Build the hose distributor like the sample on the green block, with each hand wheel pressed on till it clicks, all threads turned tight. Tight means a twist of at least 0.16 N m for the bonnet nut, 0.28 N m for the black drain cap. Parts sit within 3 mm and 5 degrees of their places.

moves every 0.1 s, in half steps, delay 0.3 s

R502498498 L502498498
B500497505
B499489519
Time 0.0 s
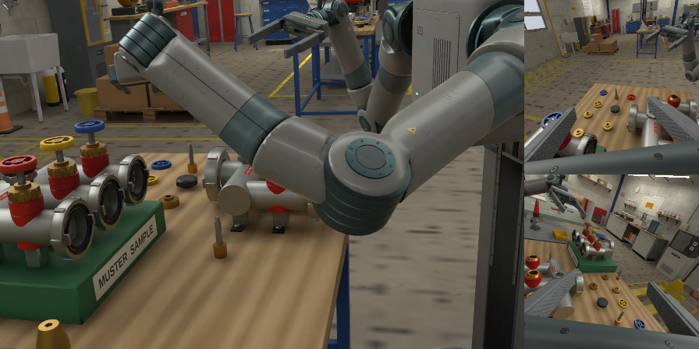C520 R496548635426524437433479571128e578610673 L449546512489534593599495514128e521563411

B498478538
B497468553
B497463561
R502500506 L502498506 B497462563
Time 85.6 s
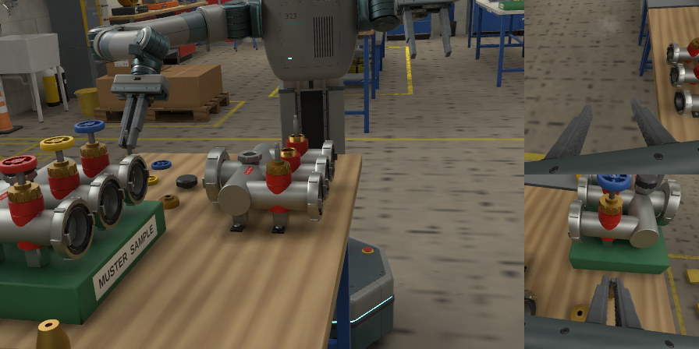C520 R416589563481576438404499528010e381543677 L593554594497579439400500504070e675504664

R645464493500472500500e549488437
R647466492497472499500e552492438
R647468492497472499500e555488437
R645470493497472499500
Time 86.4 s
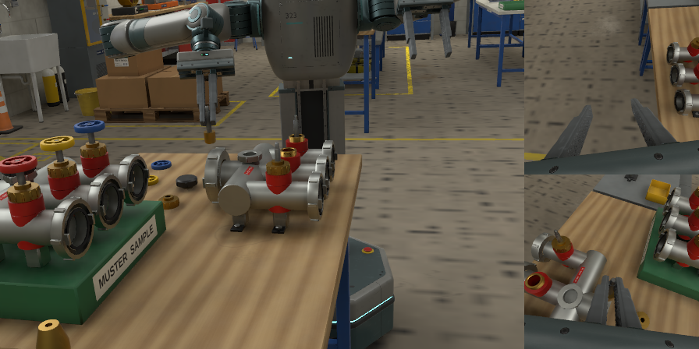C520 R464578559502576435400500497010e396538658 L593555594497579439400500504070e675503664

R638494493496482500500e577502443
R622504495496488500500e577504448
R599516497497492499500e564510459
R566524499
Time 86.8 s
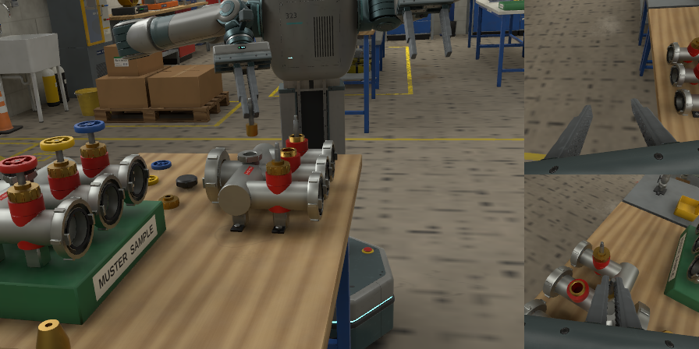C520 R488575557511574434401500483010e407538647 L593554594497579439400500504070e675503664

R535524502
R511518502
hold
hold
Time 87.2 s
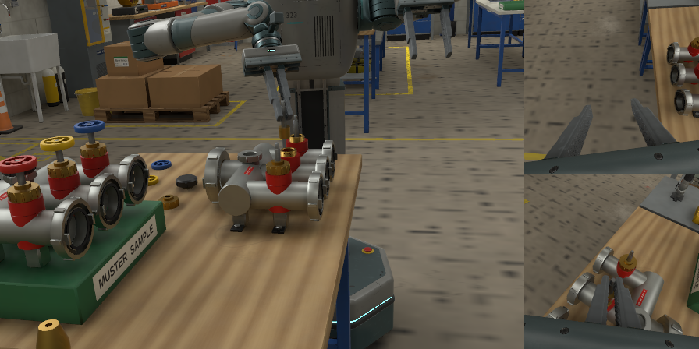C520 R504578556514573434402500479010e419539640 L593555594497579439400500504070e675503664

hold
hold
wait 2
R497498503
hold
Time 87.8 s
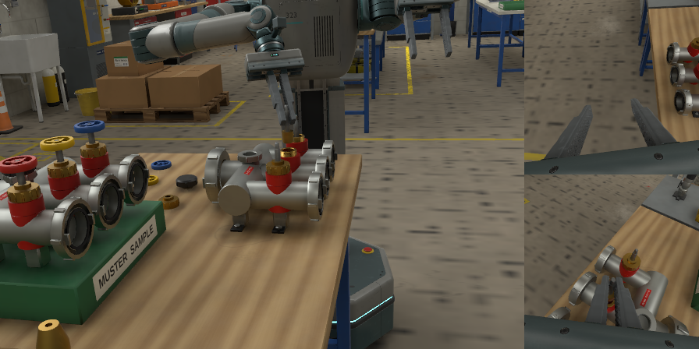C520 R505580556515573434402500478010e420540639 L593555594497579439400500504070e675503664

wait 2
R497506503
R497514503
R497520503
R499522503
R499526503
R499534503
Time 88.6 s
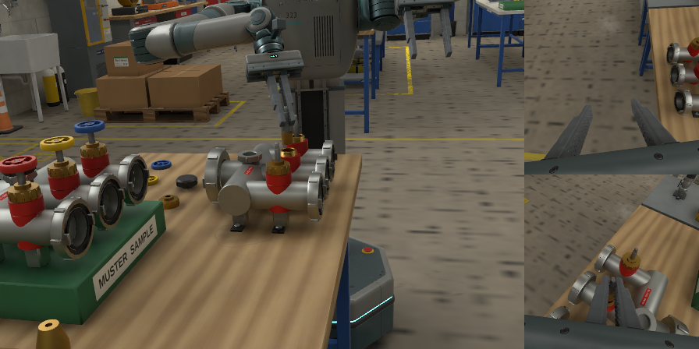C520 R505581557515573434402500478010e419541640 L593555594497579439400500504070e675503664

R499538503
R497540503
R497530503
R497522503
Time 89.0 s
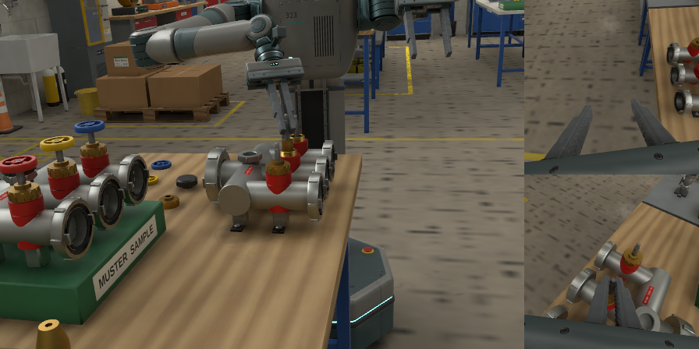C520 R505586556515573434402500478010e419544640 L593555594497579439400500504070e675503664

hold
hold
hold
R499498503500500500530
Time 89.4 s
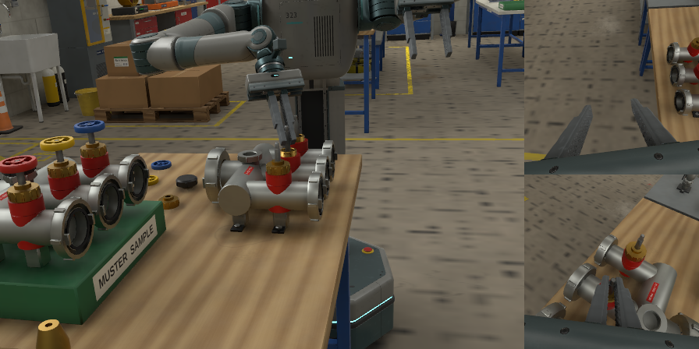C520 R505592556515573434402500478010e419548640 L593555594497579439400500504070e675503664

hold
hold
hold
hold
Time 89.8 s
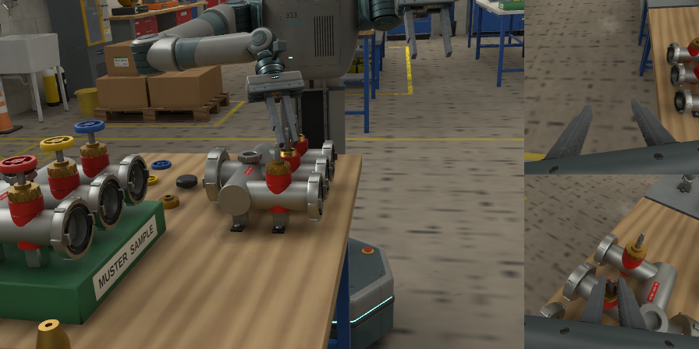C520 R505592556515573434402500478035e419548640 L593555594497579439400500504070e675503664

R499498503
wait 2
R499480503
R499458503
R499428503e500458496
R497412503498500501531e500446496
R484412504501498502500
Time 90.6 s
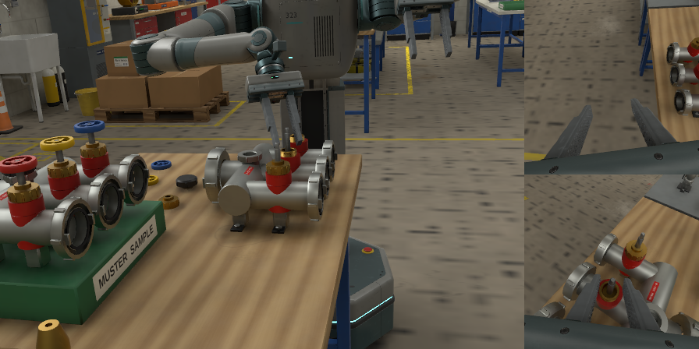C520 R505592557515573434402500478040e419548640 L593555594497579439400500504070e675503664

R464426507503492507500
R430450511507480519500
R397476515510466533500
R373500520515448546500
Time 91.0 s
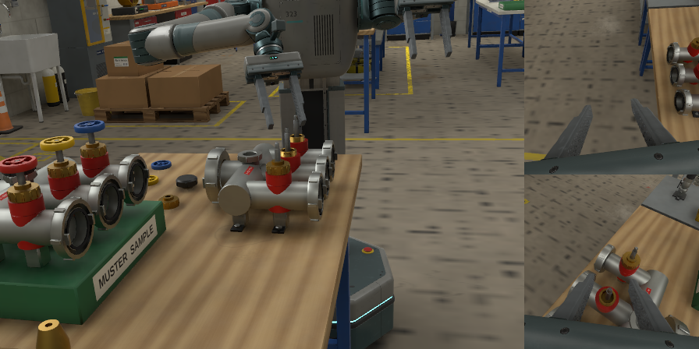C520 R504580557515573433402500478072e419540640 L593554594497579439400500504070e675503664

R362520524520432554500
R362536526524420557500
R363544528525412557500
R367554526529408553500
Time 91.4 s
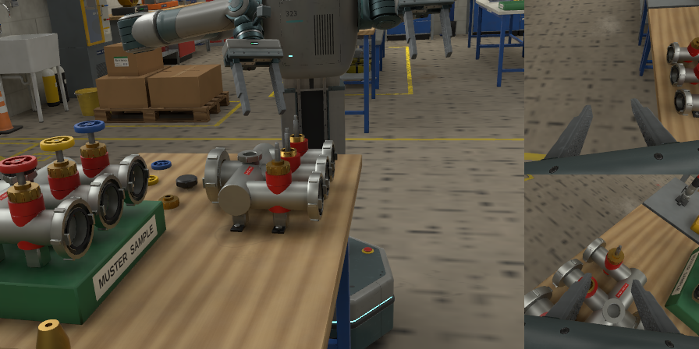C520 R490574558513579440409486462071e410533645 L593555594497579439400500504070e675503664

R369560526529406549500
R373570526529404545500
R379576526530402540500
R386586526532400533500
